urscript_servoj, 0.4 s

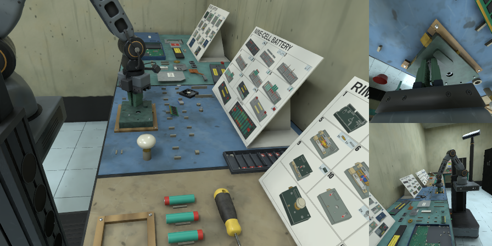R joints 68 26 126 0 28 -29, 193 -335 842, 0 -1 -100, -63 -78 1, 8. Torso joints 479. Base. Camera -597 -371 1225, 85 -15 -51, -15 -99 4
servoj([1.1935, 0.4474, 2.2013, -0.0032, 0.4842, -0.5142])
rq_move(233)
set_torso([0.479])
set_base([0.000, 0.000, 0.0000])

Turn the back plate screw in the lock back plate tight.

servoj([1.1601, 0.4471, 2.2020, -0.0228, 0.4892, 0.4226])
rq_move(255)
set_base([0.000, 0.000, -0.0003])
